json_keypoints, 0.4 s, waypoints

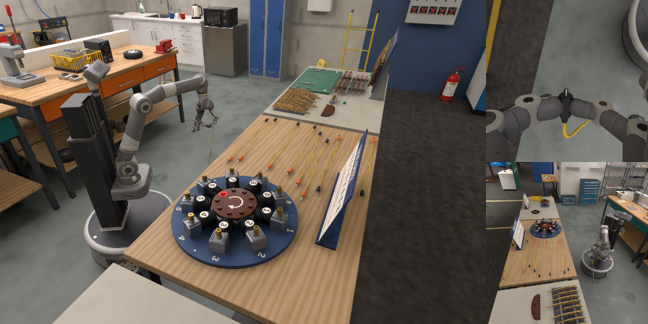R 562 174 814, 12 -40 -91, -91 32 -26, 6, tips 0 -17 158, 30 95 176, 0 12 160, -30 95 176. Base. Camera 600 -1491 1644, 9 83 -56, 99 -11 0
{"arm": {"points": [547.8, 222.0, 922.6, 573.8, 169.5, 817.1, 549.8, 177.8, 810.3], "thumb": [0.0, -17.2, 158.0], "index": [30.3, 95.2, 176.5], "middle": [0.0, 12.4, 160.3], "ring": [-30.3, 95.4, 176.0]}, "base": [0.0, 0.0, 0.000]}

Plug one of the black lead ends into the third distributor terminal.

{"arm": {"points": [547.9, 221.5, 1018.2, 571.1, 170.1, 911.8, 552.9, 176.4, 906.6], "thumb": [0.0, -5.4, 151.0], "index": [30.3, 94.8, 176.6], "middle": [0.0, -6.6, 148.3], "ring": [-30.3, 95.1, 176.1]}}
